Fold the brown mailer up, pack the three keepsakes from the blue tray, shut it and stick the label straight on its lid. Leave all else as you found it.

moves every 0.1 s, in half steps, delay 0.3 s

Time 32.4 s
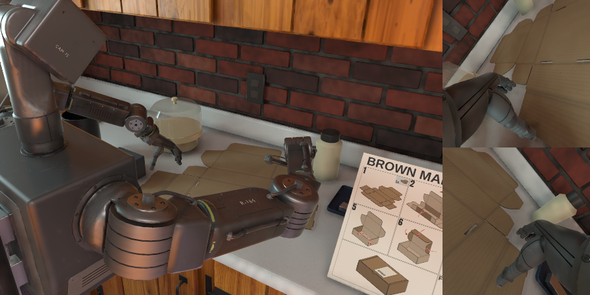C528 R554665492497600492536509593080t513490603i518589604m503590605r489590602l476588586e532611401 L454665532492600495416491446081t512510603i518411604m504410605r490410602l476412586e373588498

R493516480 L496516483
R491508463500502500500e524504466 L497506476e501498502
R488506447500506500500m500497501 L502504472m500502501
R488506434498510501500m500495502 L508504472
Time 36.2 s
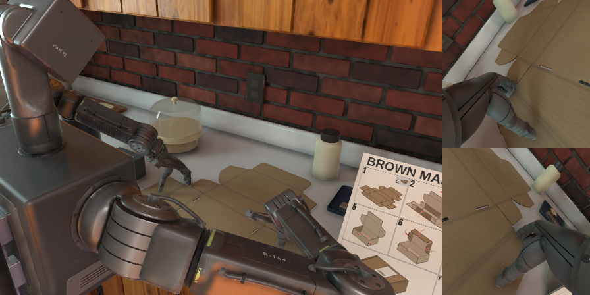C528 R541669438496600494548507588080t513489603i517589604m503588605r489590602l476588586e547612346 L463669510493600496416492446081t512510603i517411604m504410606r490410602l476412586e379590499

Ri500496501m499498501 Lm500500499
Ri500495502
Ri500494502
Ri500494502
Ri500494501m500499501 Lm499500501
Ri500494501
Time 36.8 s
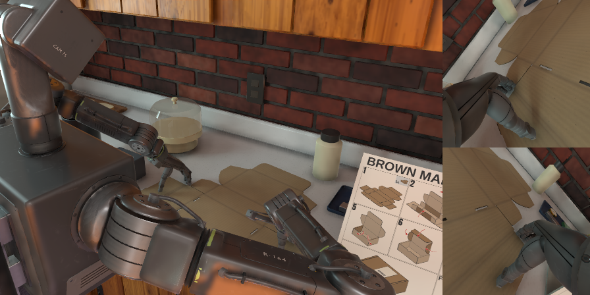C528 R541669438496600494548507587080t513489603i517586605m503588605r489590602l476588586e547612346 L463670510493600496416492446081t512510603i517411604m504410605r490410602l476412586e379590499

hold
Ri500495501
Rm499500500 Li501501500
Ri500495501
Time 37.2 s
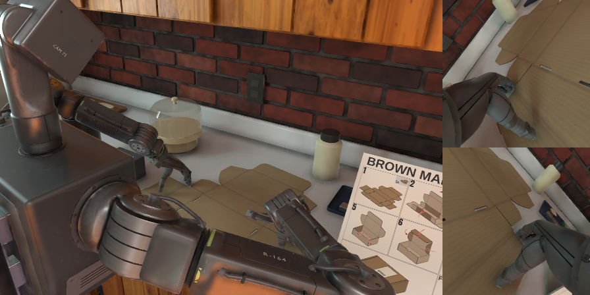C528 R541669438496600494548507587080t513489603i517583606m503588606r489590602l476588586e547612346 L463669510493600496416492446081t512510603i517411604m503410605r490410602l476412586e379590499

Li501502501
Ri500495501 Li500503501
R500506497i500494501m500501500 Li500505502m500500501
R500490497 L499488498i500506502
R500468497 L499466498i499507501
R500448497i500495501 L499446498i499505501
R497438497i500506499 L497436497i500496499m500500499
R496452495i500511498 L496452495i500493499
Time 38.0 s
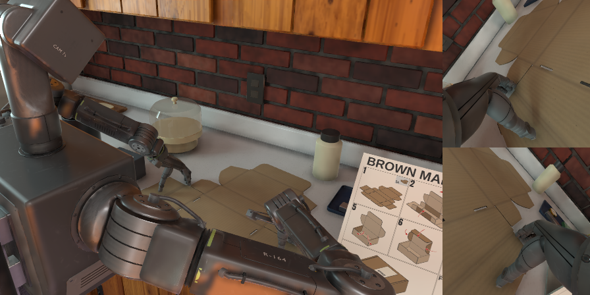C528 R541669437496600494548508587080t513489603i517579606m503589606r489590602l476588586e547611346 L463669510493600496416492446081t512510603i518415605m503410606r490410602l476412586e378590499

R497474497i500511498 L497474497
Li500497499
Ri500502499
hold
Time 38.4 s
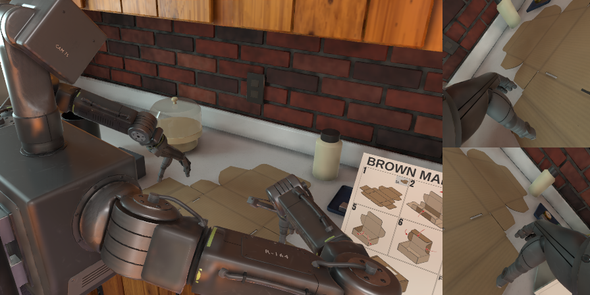C528 R541660437496600493548508587080t513489603i517585605m503589606r489590602l476588586e548608345 L463659510493600495416491446081t512510603i518412605m503410605r490410602l476412586e376586499

hold
hold
hold
R497500500
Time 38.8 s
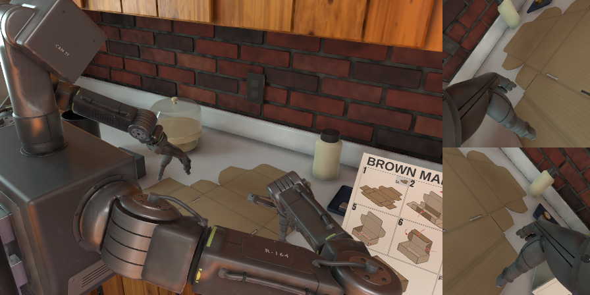C528 R542659437495600493548509587080t513489603i517586605m503589606r489590602l476588586e548608345 L463659510492600495416491446081t512510603i518413605m503410605r490410602l476412586e376586499

R498500501 L498502501
R498500501
hold
hold
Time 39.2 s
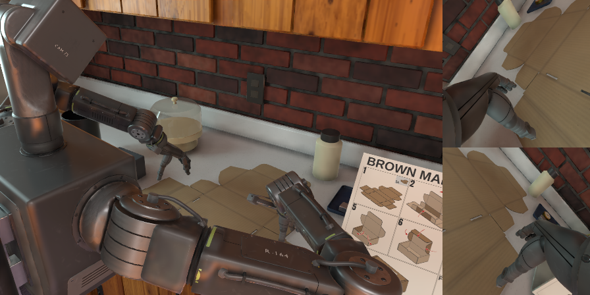C528 R541659437496600493548509587080t513489603i517585605m503589606r489590602l476588586e548608346 L463659510492600495416491446081t512510603i518413605m503410605r490410602l476412586e376586499

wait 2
B493504498
B480512496
B467519494
B463521493
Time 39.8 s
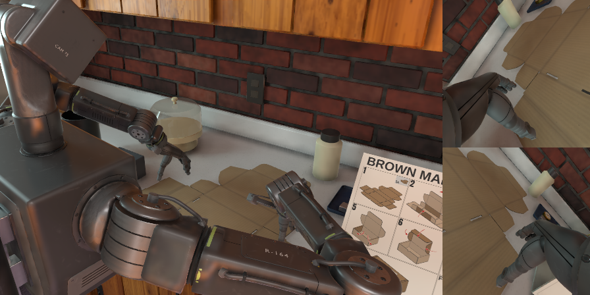C528 R541659438495600493548509587080t513489603i517585605m503589606r489590602l476588586e547608345 L463659510492600495416491446081t512510603i518412605m503410605r490410602l476412586e375586498

B467518493
R501502501 B479512496
R513510505499500501500
R515510505
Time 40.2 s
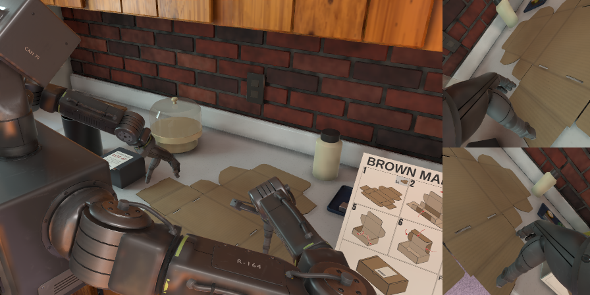C528 R526658430496600493550508586080t513489603i517585605m503589606r489590602l476588586e530608337 L450659504493600496415492447081t512510603i518412605m503410605r490410602l476412586e362586494

hold
hold
hold
hold
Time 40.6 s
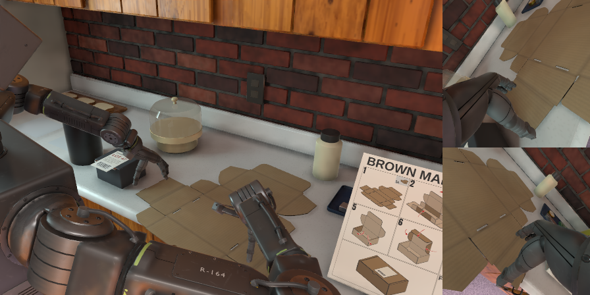C528 R525660429495600492550509586080t513489603i517585605m503589606r489590602l476588586e528608337 L448660503492600495415491448081t512510603i518412605m503410605r490410602l476412586e361586494

hold
hold
hold
hold
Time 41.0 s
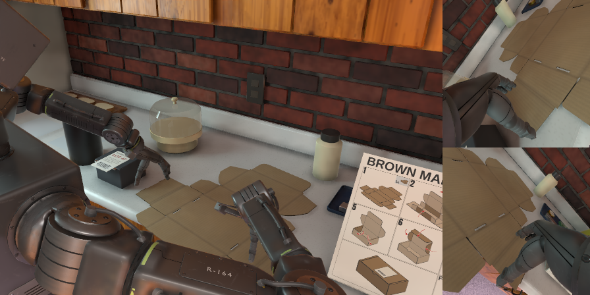C528 R524659428496600493550508586080t513489603i517585605m503589606r489590602l476588586e528608337 L447659503493600496415491448081t512510603i518412605m503410605r490410602l476412586e360586493

hold
hold
hold
hold
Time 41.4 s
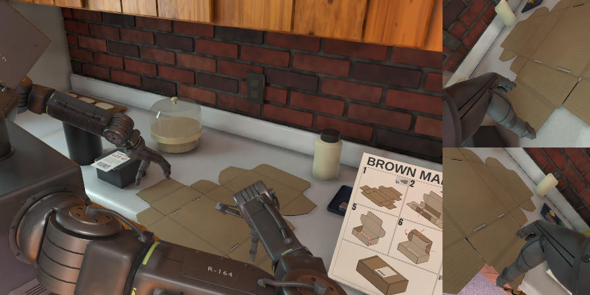C528 R524659429495600493550509586080t513489603i517585605m503589606r489590602l476588586e528608337 L448659503492600495415491448081t512510603i518412605m503410605r490410602l476412586e360586493

hold
hold
hold
hold
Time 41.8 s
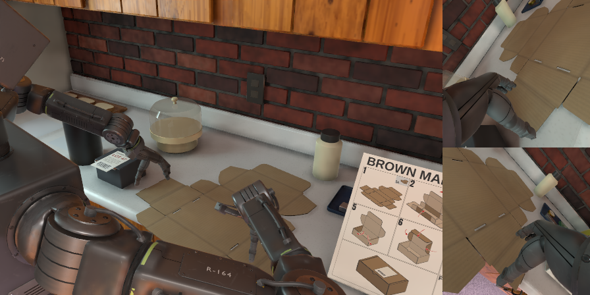C528 R524659428495600493550509586080t513489603i517585605m503589606r489590602l476588586e528608337 L448659503492600496415491448081t512510603i518412605m503410605r490410602l476412586e360586493

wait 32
R491498487507486499500 L522498488500516497500t500493502i500502501m500503500r500503500l500502501
R484498474513470496500 L545498475500532497500t500492502i500505501m500505500r500506500l501504502
R478498464519460494500 L561496466500544497500m500505500r500506500
R478498461520458495500 L565494465502546496500i500504500m500505500r500506500
R478498461520458495500 L565494465500548494500t500496500i500501500m500501500l500502501
